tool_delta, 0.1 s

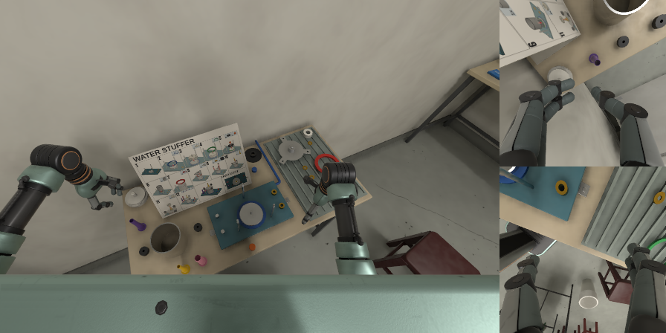R 245 723 284, 0 100 0, 64 0 77, 126, tips 0 -75 145, 12 73 147, -12 74 147. L -472 641 282, 0 100 0, -17 0 -98, 24, tips 0 21 145, 12 -20 146, -12 -20 146. Base. Head 0 57. Camera 1654, 0 84 54, 100 0 0

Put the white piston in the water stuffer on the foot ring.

R502497499500500500500t500500500i500499500m500499500 L497502501500500500500t500500500i500500500m500500500 B493518457
